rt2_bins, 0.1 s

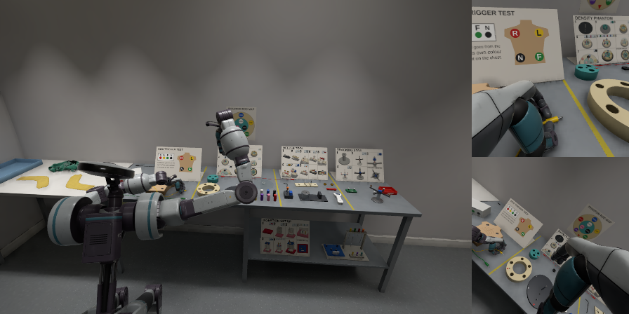R 472 -565 463, 0 0 -100, 100 0 0, 119, tips 21 -13 152, 30 130 154, 6 130 155. L 721 -273 -1, -5 -50 -87, -99 11 0, 0, tips 25 -43 133, 27 -70 135, 9 -54 93. Base. Camera -897 -499 949, 92 -11 -38, -12 -99 1

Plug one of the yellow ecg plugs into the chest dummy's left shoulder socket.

0 128 128 128 128 128 128 0 128 128 128 128 128 128 128 128 128 128 128 129 128 128 128 255 128 127 128 128 129 128 128 128 128 128 128 128
